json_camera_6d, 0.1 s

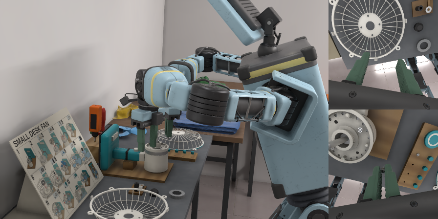R 17 96 1935, -6 96 26, -31 -26 91, 8. L -54 113 1512, -5 96 26, 60 -18 78, 48. Base. Camera 734, 5 -96 -26
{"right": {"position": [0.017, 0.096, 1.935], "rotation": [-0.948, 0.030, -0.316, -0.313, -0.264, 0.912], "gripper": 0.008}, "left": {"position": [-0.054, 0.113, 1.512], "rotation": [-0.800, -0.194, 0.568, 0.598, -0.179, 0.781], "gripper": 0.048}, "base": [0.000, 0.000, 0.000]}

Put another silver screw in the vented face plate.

{"right": {"position": [0.005, 0.092, 1.899], "rotation": [-0.879, 0.074, -0.470, -0.473, -0.254, 0.844], "gripper": 0.000}, "left": {"position": [-0.054, 0.113, 1.512], "rotation": [-0.800, -0.194, 0.568, 0.598, -0.180, 0.781], "gripper": 0.048}, "base": [0.000, 0.000, 0.000]}
